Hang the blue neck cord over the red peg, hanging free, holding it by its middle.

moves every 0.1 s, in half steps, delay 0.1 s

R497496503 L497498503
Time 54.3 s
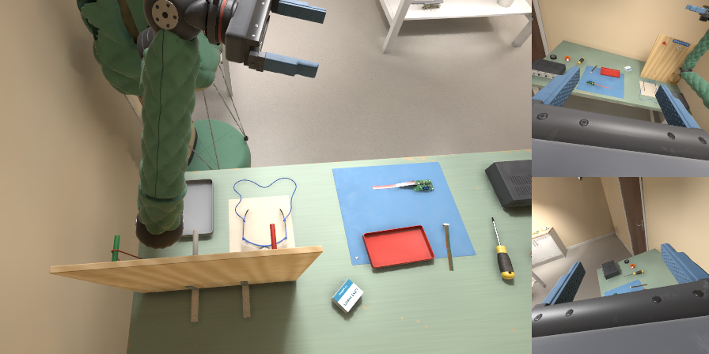C561 R522578351598510483483501402110e435685319 L595601522506521402400497493110e555699624

L497496503
R497498503 L497494503
Re505508503 L498490504e500496494
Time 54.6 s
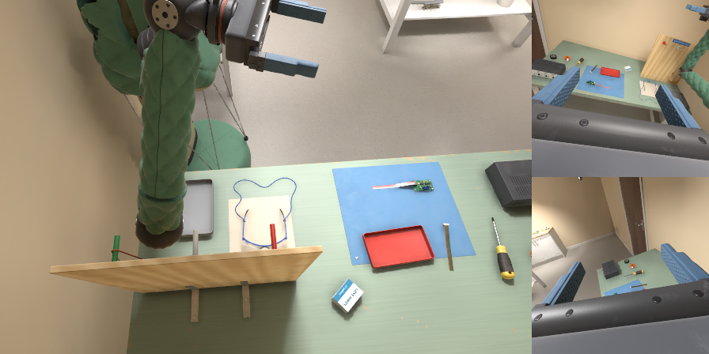C561 R522578351598510483483501402110e435685319 L594601522506521403400496493110e555699624

L498486504e502490493
Re511508506 L495482504e500488494
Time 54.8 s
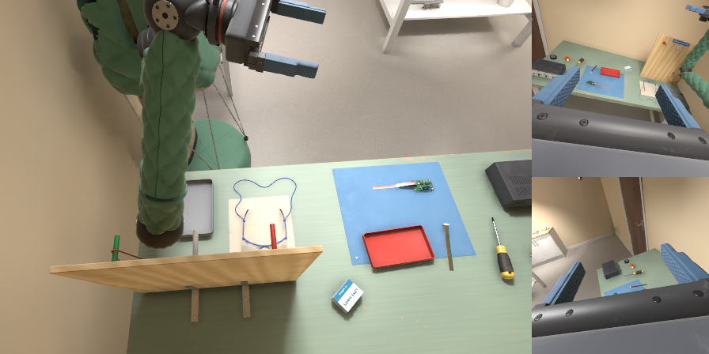C561 R522579351598510483483501401110e435686320 L595600522506521403400496493110e555698624

L497482503e500490497
Re514508507 L497478503e502482496
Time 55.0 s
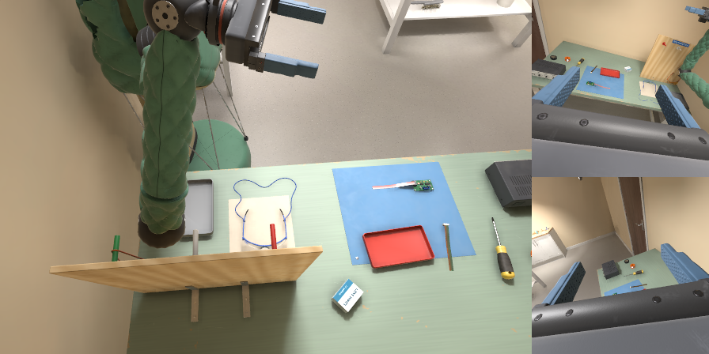C561 R522579351598510483483501402110e436686320 L594599522506521403400496493110e555697624

R498498504e515510508 L497476503e502480493
Re515510511 L497470503e502476493
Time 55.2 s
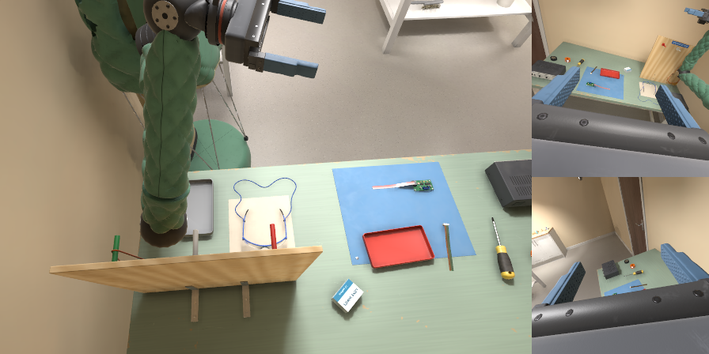C561 R522579351598510483483501402110e437687321 L594597522506521403400496493110e555695624

Re516512512 L497468503e500474494
Re516512515 L498466504e500472494
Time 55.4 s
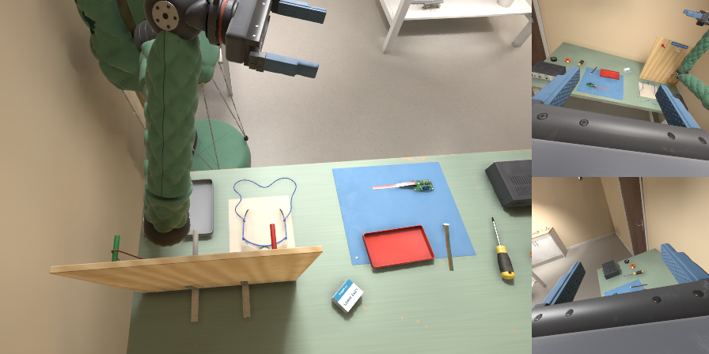C561 R522578351598510483483501401110e439687322 L595594522506521403400496493110e555692624

Re515512514 L498464504e500470494
Re514512517 L497460503e502466496
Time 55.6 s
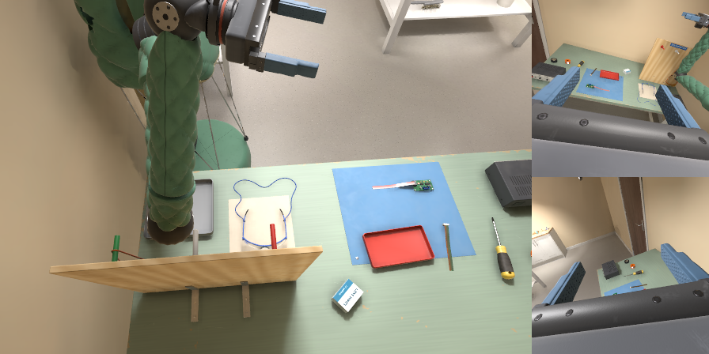C561 R522579351598510483483501402110e440688323 L595591522506521403400496493110e555689624

Re514514519 L497460503e502464496
Re513512521 L495456504e502462493
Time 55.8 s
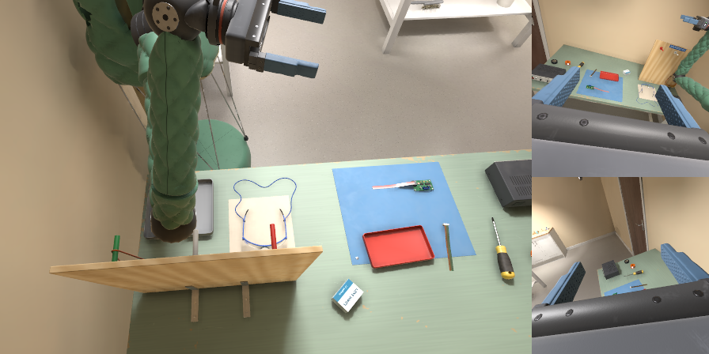C561 R522579351598510483483501401110e442689325 L595587522506521403400496493110e555685624

R497498503e513514524 L495454504e502460493
Re510514523 L497454503e502460493
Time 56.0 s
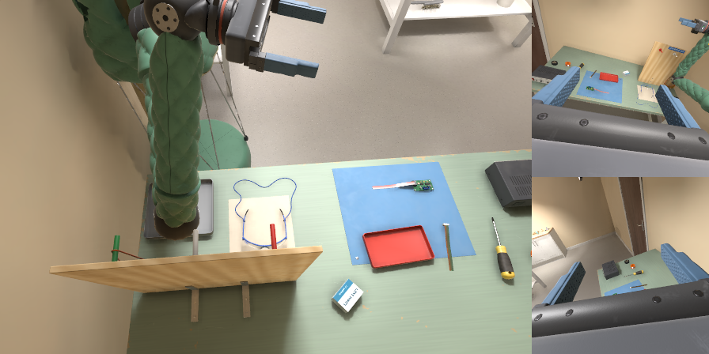C561 R522578351598510483483501402110e443690327 L595582522506521403400497493110e555680624

Re508512525 L498450504e503456495
Re507512526 L497450503e503456495
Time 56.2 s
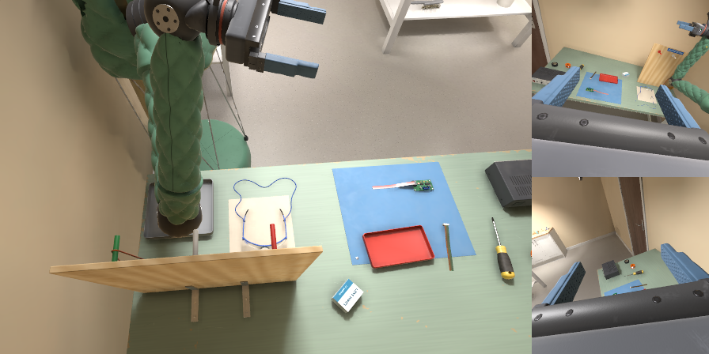C561 R522579351598510483483501401110e444691329 L594578522506521403400497493110e555676624

Re505510527 L497450503e503456495
Re504510529 L497452503e502458493
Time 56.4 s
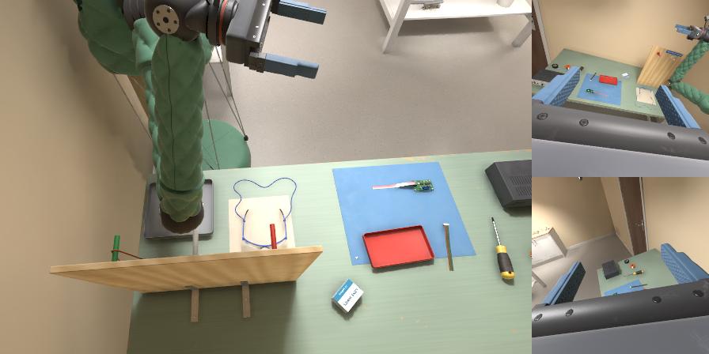C561 R522579351598510483483501401110e445692332 L594573522506521403400497493110e555671624

Re503510531 L498450504e502456493
Re502510533 L498448504e502456493
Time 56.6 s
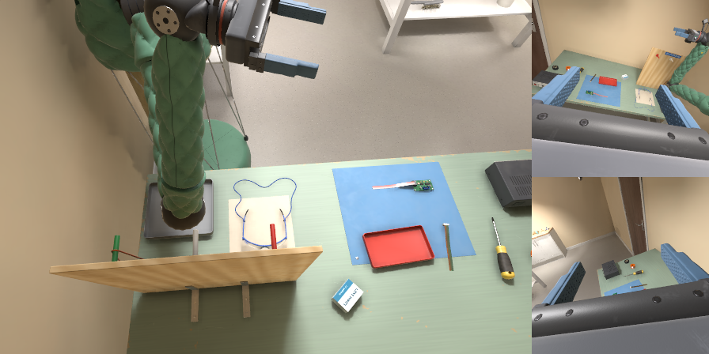C561 R522579351598510483483501402110e446693335 L594568522506521403400497493110e555666624

Re499508533 L495448504e502454493
Re498508534 L495450504e503456495
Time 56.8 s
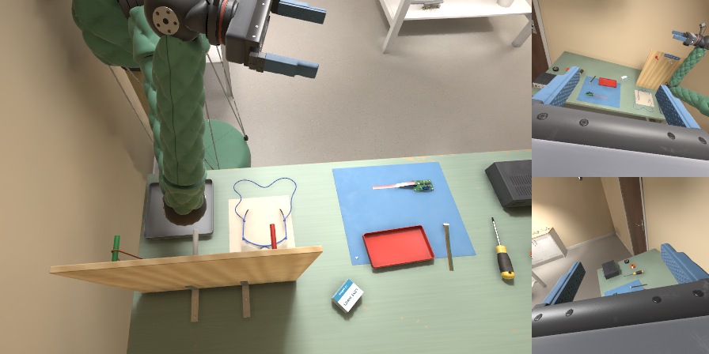C561 R522579351598510483483501402110e446693338 L595563522506521403400497493110e555661624

Re498508534 L497452503e502458493
Re496506535 L497452503e502458493
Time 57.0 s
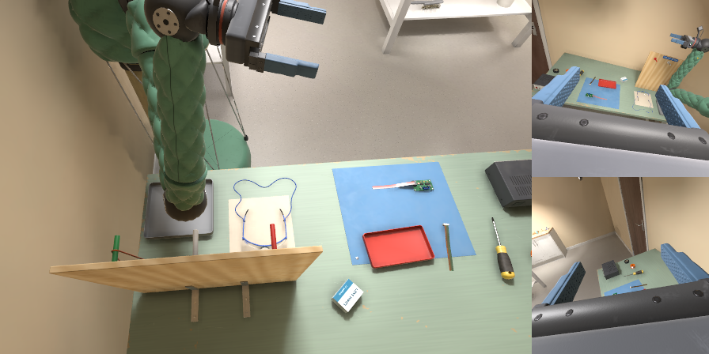C561 R522579351598510483483501402110e446694341 L594558522506521403400497493110e555656624

Re493506535 L497454503e500460494
Re492504536 L498454504e500460494
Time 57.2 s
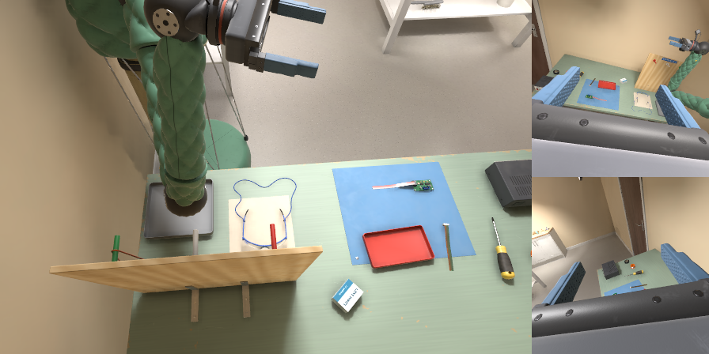C561 R522579351598510483483501401110e445694345 L594553522506521403400497493110e555651624

Re493504538 L498454504e500460494
Re492502539 L495458504e500462494
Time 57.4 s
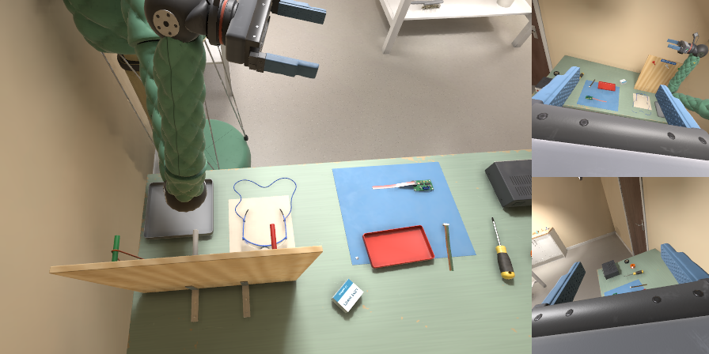C561 R522579351598510483483501402110e444695348 L595548522506521403400497493110e555646624

Re492502539 L495460504e499466496
Re490500535 L497462503e500466494
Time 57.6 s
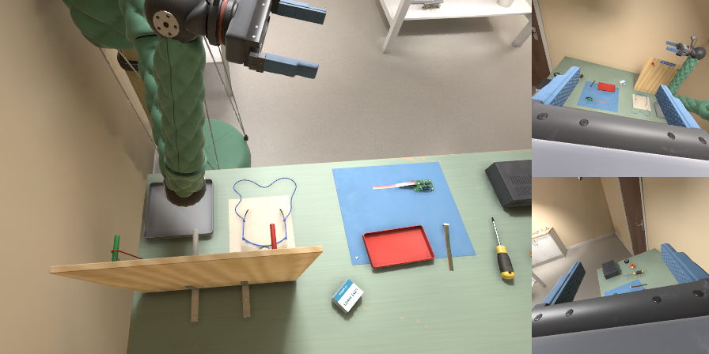C561 R522579351598510483483501402110e444695352 L594544522506521403400496493110e555642624

Re491500532 L497466503e500470494
R497496503e492498528 L497468503e502472493
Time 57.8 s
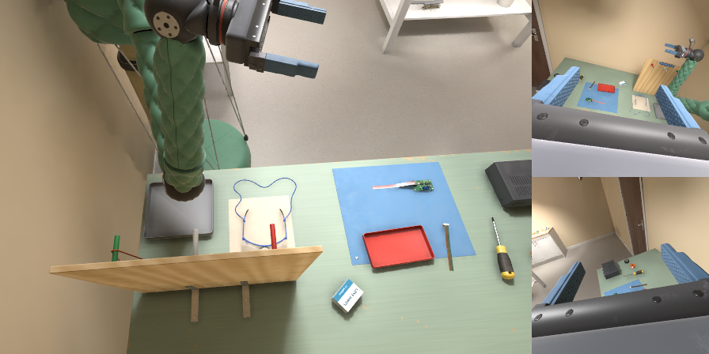C561 R522579351598510483483501401110e442695356 L594540522506521403400497493110e555638624

R497494503e494498524 L498470504e502476493
Re494498521 L498472504e502480493
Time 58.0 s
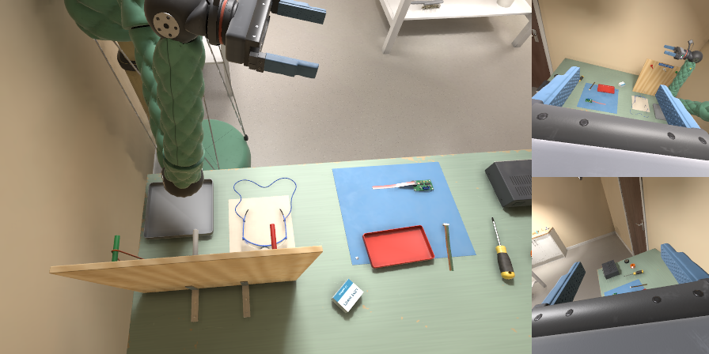C561 R522579351598510483483501402110e441695359 L594537522506521403400497493110e555635624

Re496498520 L497474503e502482493
L495478504e502486493
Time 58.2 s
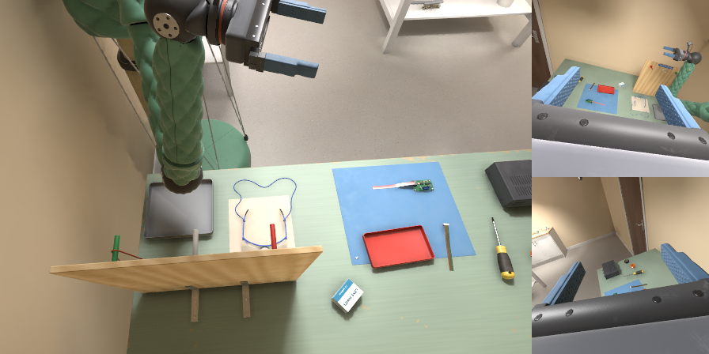C561 R522578351598510483483501402110e441695361 L595535522506521403400496493110e555633624

L495482504e502488496
L497486503e502492496
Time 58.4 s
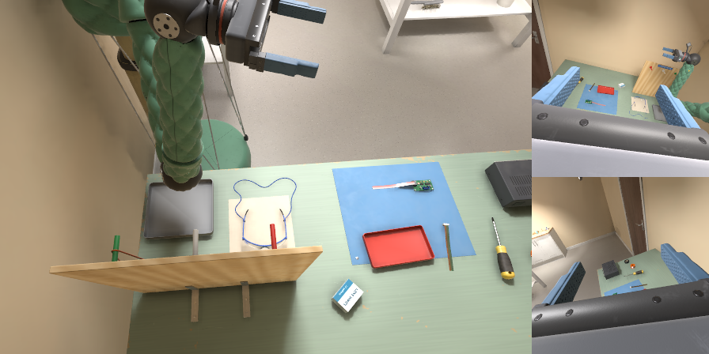C561 R522579351598510483483501402110e440694363 L595533522506521403400497493110e555631624

R497494503 L497490503
hold
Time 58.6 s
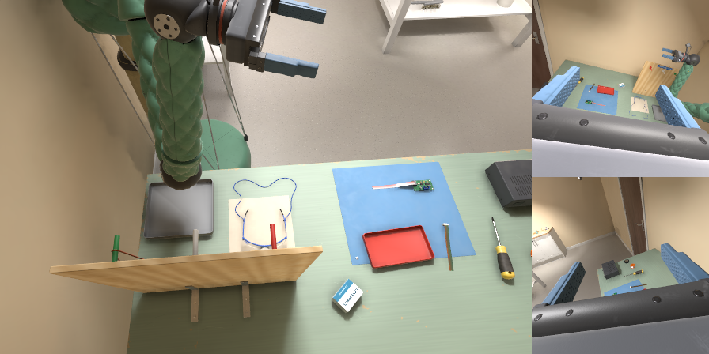C561 R522579351598510483483501402110e440694364 L594532522506521403400497493110e555629624

hold
hold
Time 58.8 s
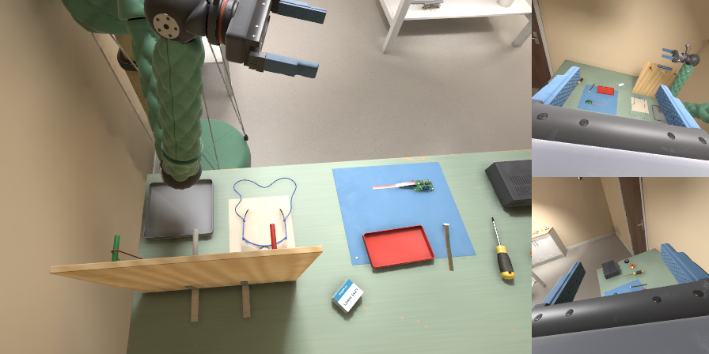C561 R522578351598510483483501402110e440694364 L595531522506521403400497493110e555629624

R494506500500500500460
R490520495500500503460
R485544492500498506460
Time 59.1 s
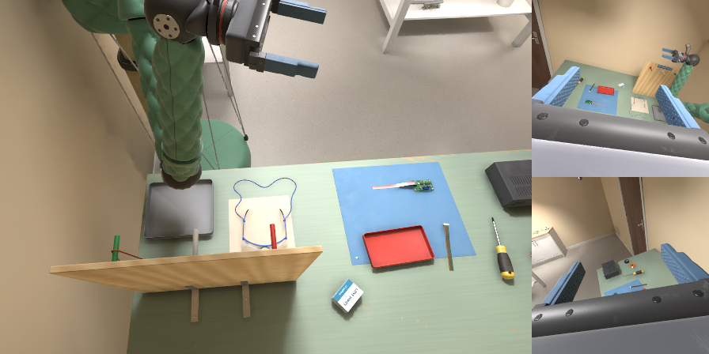C561 R522579350598511483483501402110e439695365 L595531522506521403400496493110e555629624

R478566487501498507460
R474590488501498510460
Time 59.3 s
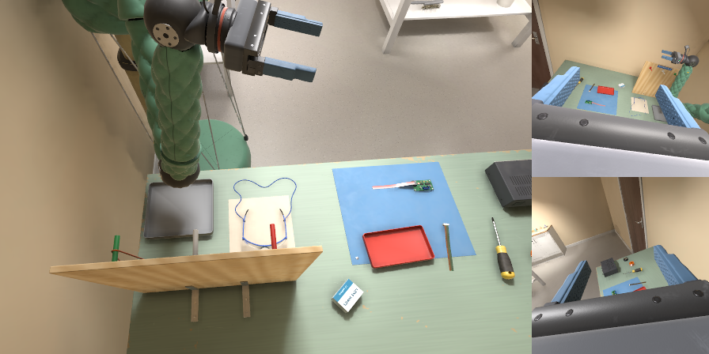C561 R521583349598512483483501401081e437697368 L595531522506521403400496493110e555629624

R471602491501498513470
R469612498502496517500
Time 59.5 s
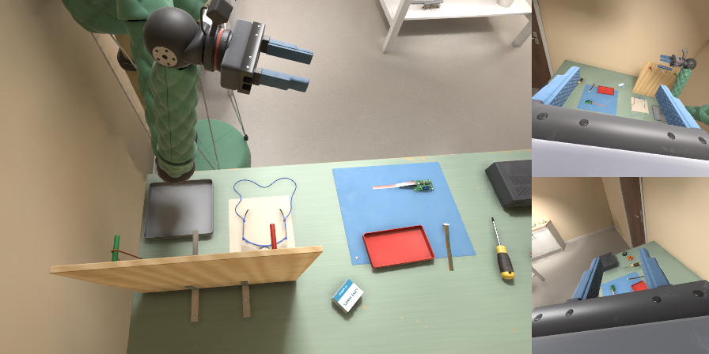C561 R518593348597516484484501401041e431703375 L594531522506521403400497493110e555629624

R467610505500496518500e431540579 L498496504
R467610510501496520500
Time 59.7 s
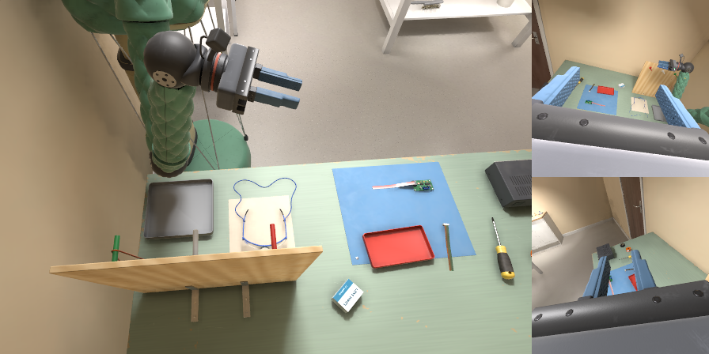C561 R515605347597521486485500401032e423709383 L594531522506521403400497493110e555629624

R466612516503494521500
R469612522501494523500
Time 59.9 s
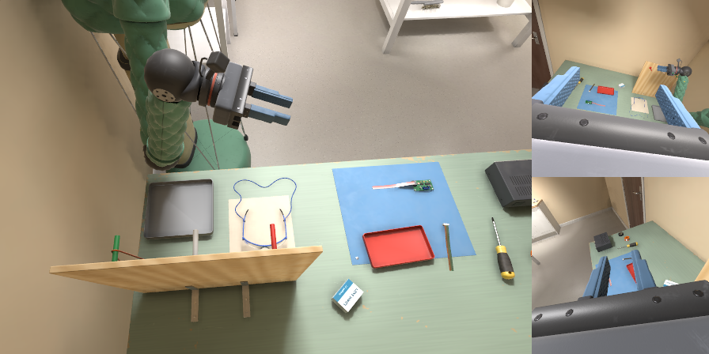C561 R512617348595528487487499401032e415713392 L595531522506521403400497493110e555629624

R468610525501496523500e430520566
R470610529501496523500e436516566
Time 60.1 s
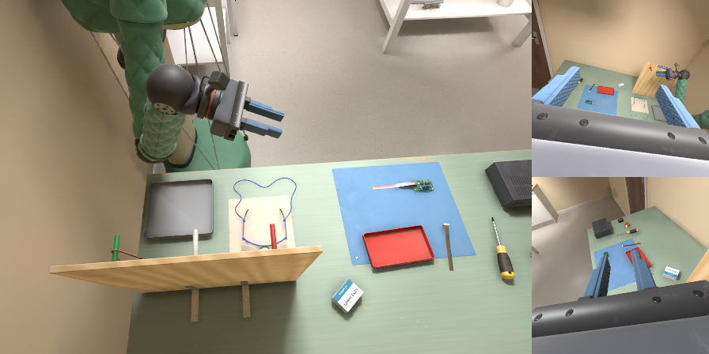C561 R509629350593536489489499401032e406715399 L595531522506521402400496493110e555629624

R471610533501494523500e435510565
R472610535503494524500e432504562
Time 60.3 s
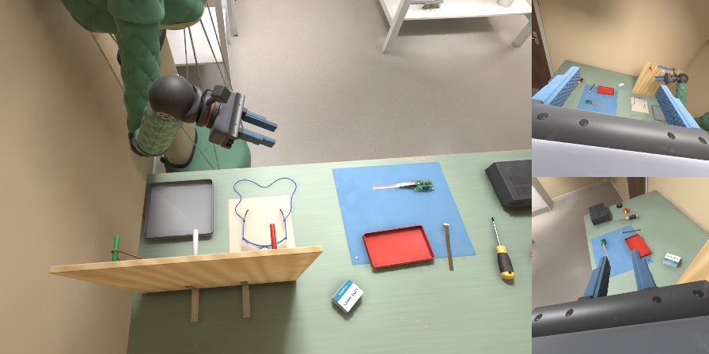C561 R506641352590543491490499400032e399717407 L594531522506521403400497493110e555629624

R472608538503494524500e436500561
R473608539503494524500e441498560
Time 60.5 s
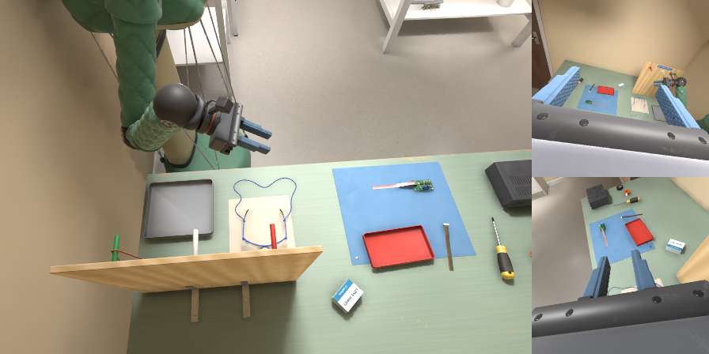C561 R503653356586550493493499400032e391718415 L595531522506521403400496493110e555629624

R476608539501494523500e445496559
R479606540500496521500e452496555
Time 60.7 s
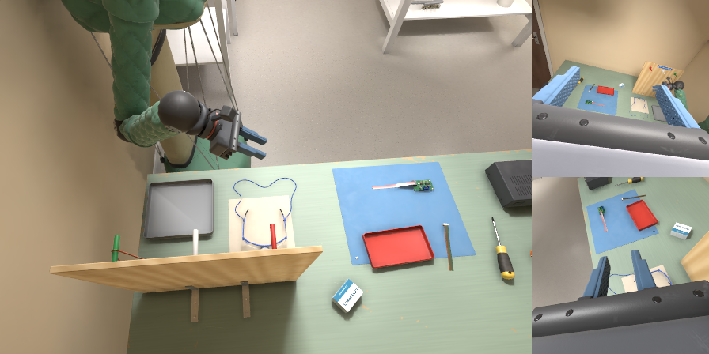C561 R500665360581558495495499400032e384718422 L595531522506521402400497493110e555629624

R482608540500496521500e458496555
R483610541501496520500e462494554
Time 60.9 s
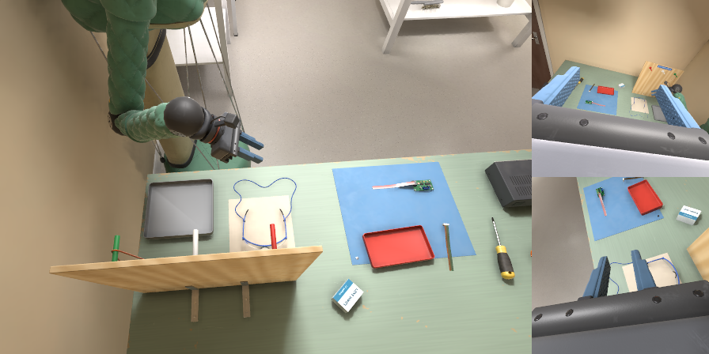C561 R498676364577564496497498400032e378717429 L595531522506521402400497493110e555629624

R486608539503496519500e468492552
R490610538502496517500e475494551
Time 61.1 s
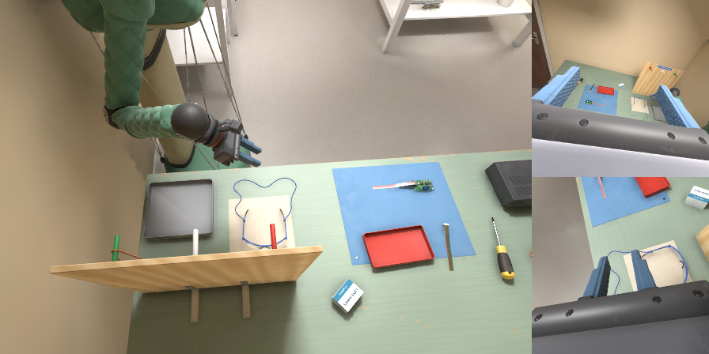C561 R497688368572569498498498400032e373717435 L595531522506521402400497493110e555629624

R495608534500496516500e484496546
R501608531501496513500e493500543
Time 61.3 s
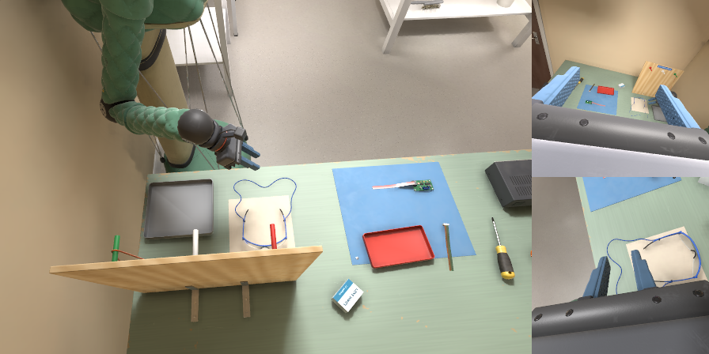C561 R496700372568574499499499400032e369716441 L595531522506521402400497493110e555629624

R505606527502498511500e500502540
R510596521e506504534
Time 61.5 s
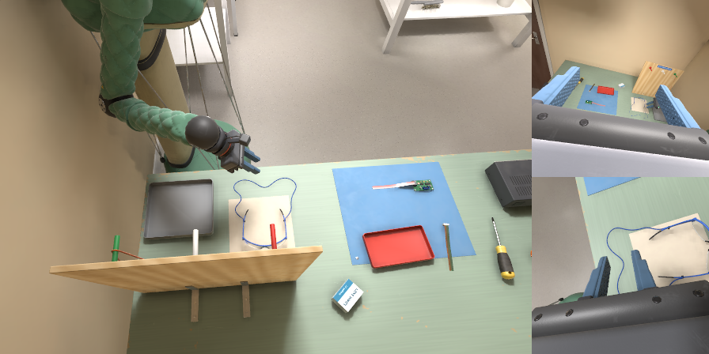C561 R496711375564577500501499400032e368715446 L595531523506521402400497493110e555629624

R513578512e511506528
R512556505e514508517
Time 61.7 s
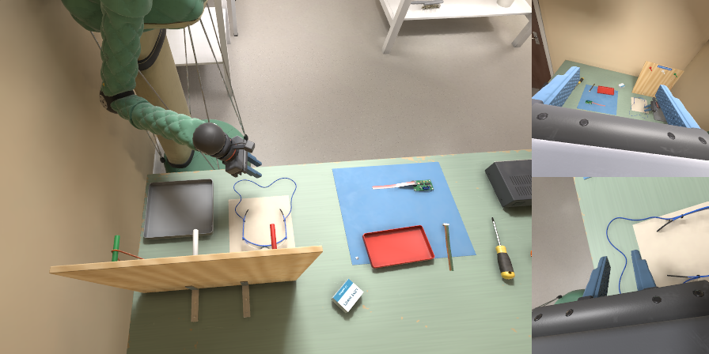C561 R497722378562579501501500400032e367715451 L595531523506521402400496493110e555629624

R508536503e515506508
R502514499
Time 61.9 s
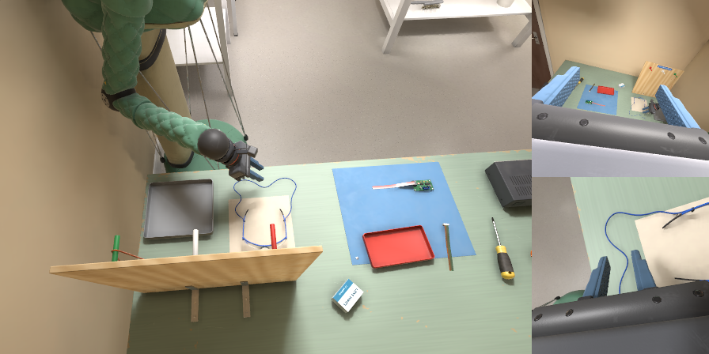C561 R499729379562579501501500400032e368716453 L595531523506521402400496493110e555629624

R499502498
hold
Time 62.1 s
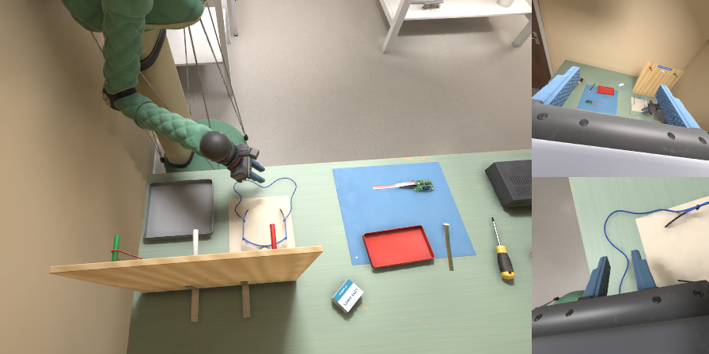C561 R500731379562579501501500400032e369716454 L595531523506521402400496493110e555629624

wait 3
R497496497
hold
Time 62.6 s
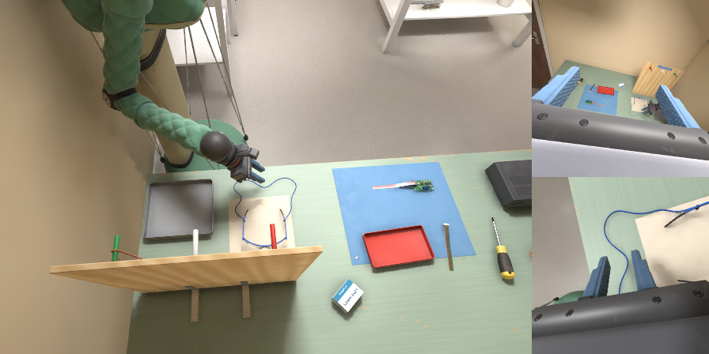C561 R500731379562579501501500400032e369716454 L595531523506521402400496493110e555629624

hold
R497498500
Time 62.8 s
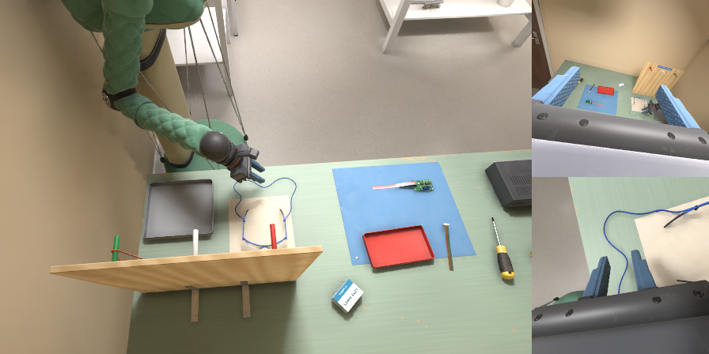C561 R499730378562579501501500400032e369716453 L595531523506521402400496493110e555629624

hold
R497500500500500500485
R502506499
R503514497
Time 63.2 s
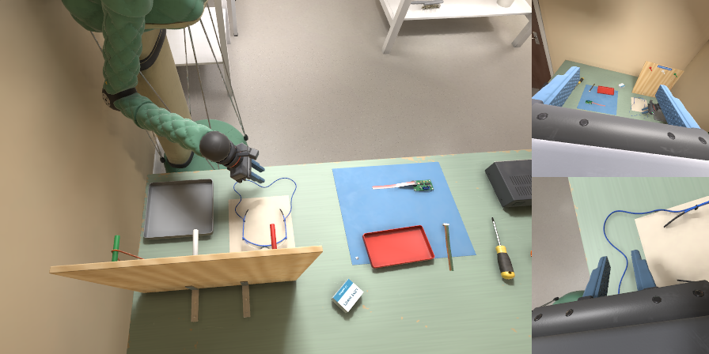C561 R499731378561579501501500400024e368716453 L595531523506521402400496493110e555629624

R510532496
R515548495
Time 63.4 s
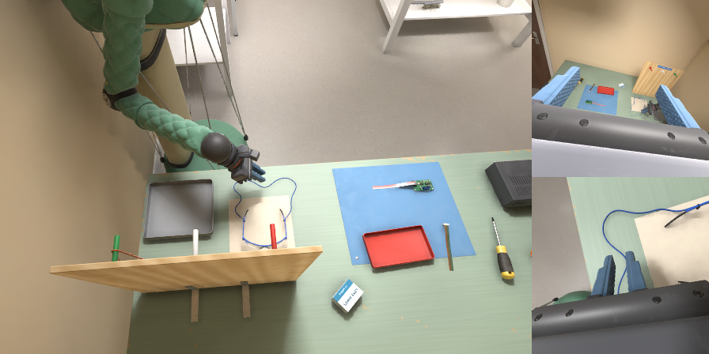C561 R500733378561579501501500400017e369716453 L595531523506521402400496493110e555629624

R515554495e521508503
R509554495e519508507
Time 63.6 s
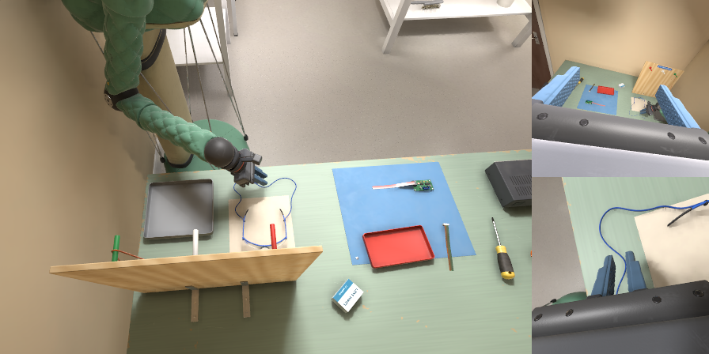C561 R502739378561579501501500400017e370716453 L595531523506521402400496493110e555629624

R505540496e515506505
R502524499e510504502
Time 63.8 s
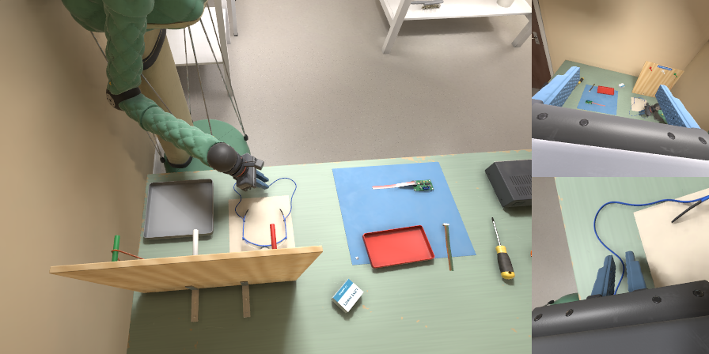C561 R503744377561579501501500400017e371717454 L595531522506521402400496493110e555629624

R499516498e508504501
R497510500e507504499
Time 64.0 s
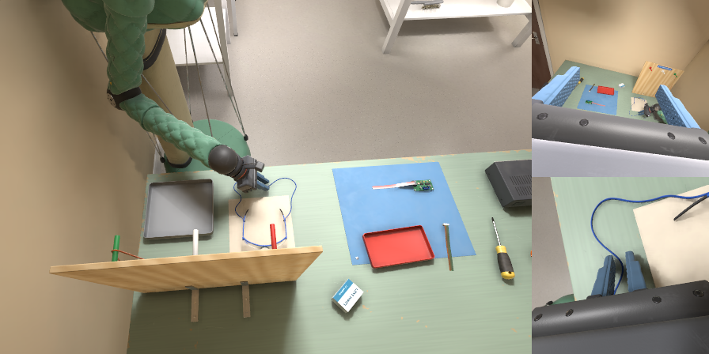C561 R503747377561579501501500400017e372717455 L595531523506521402400496493110e555629624

R497506500e507504499
R497504500e507502499
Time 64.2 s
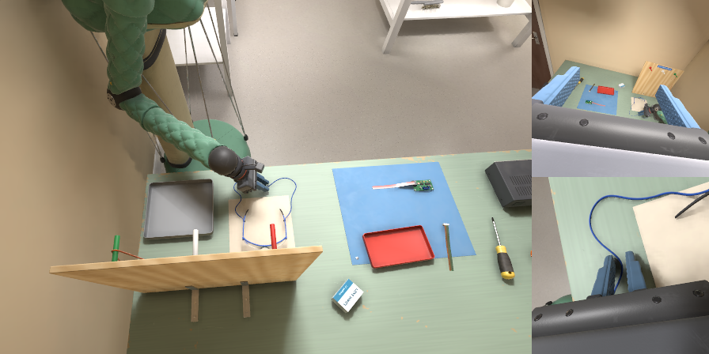C561 R503748377562579501501500400017e372717455 L595531523506521402400497493110e555629624

R499504498e509502498
Re507504496
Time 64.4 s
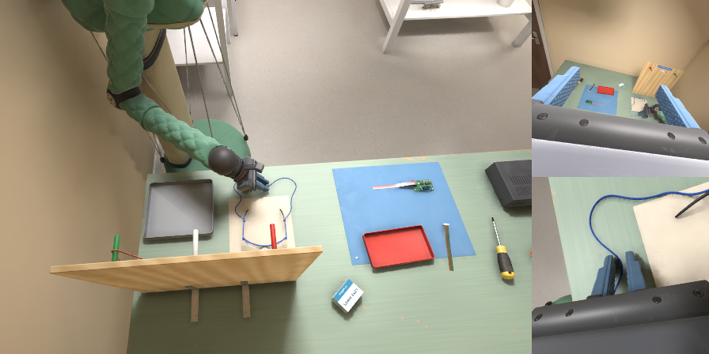C561 R503748377562579501501500400017e372717455 L595531523506521402400496493110e555629624

hold
hold
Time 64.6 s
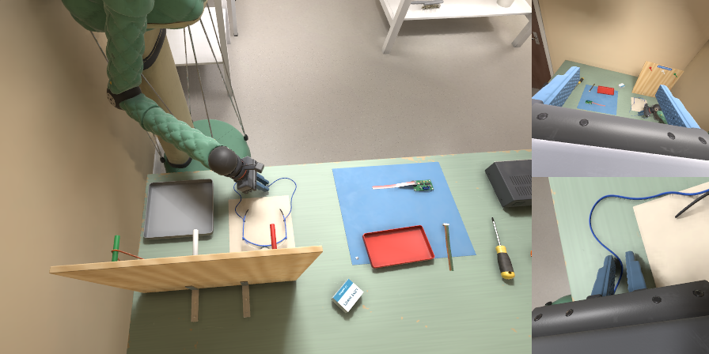C561 R503748377562579501501500400017e372717455 L595531523506521402400497493110e555629624

R499502498500498500497
hold
